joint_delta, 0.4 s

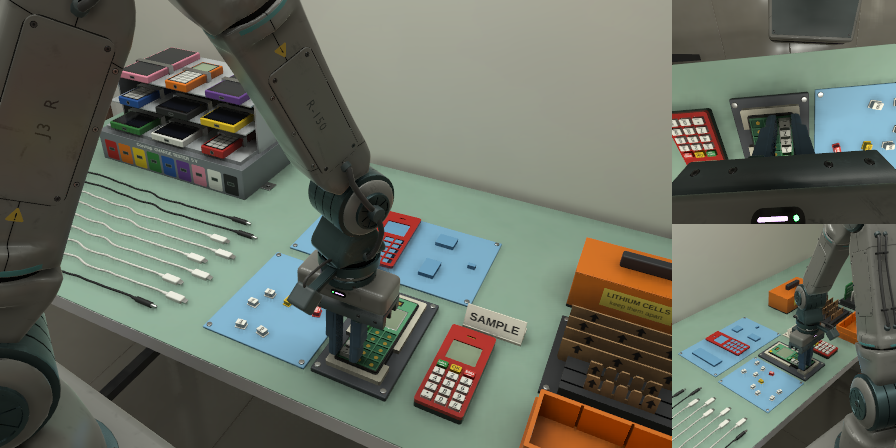R joints 26 21 4 132 -2 27 -28, 396 -137 33, 0 1 -100, -13 99 1, 17. Torso joints 481. Base. Camera -50 -434 588, 67 47 -57, 58 -82 0

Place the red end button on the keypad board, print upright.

R497496498501499501504500 B500500500
